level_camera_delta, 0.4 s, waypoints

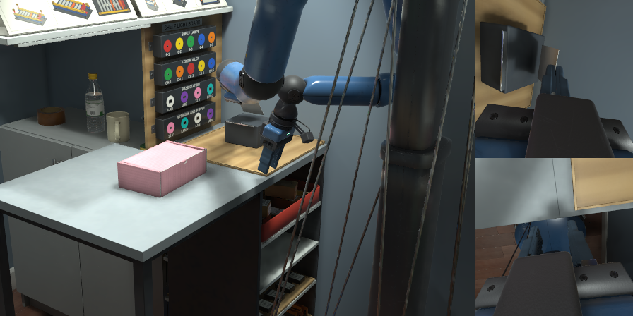R 92 575 1567, -23 96 14, 52 0 85, 40. L 21 456 1867, 16 48 86, 26 -86 43, 0. Base. Camera 627, 1 33 94, 100 -2 0

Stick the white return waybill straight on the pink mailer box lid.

R500500500 L413495380498500501499 B500500500
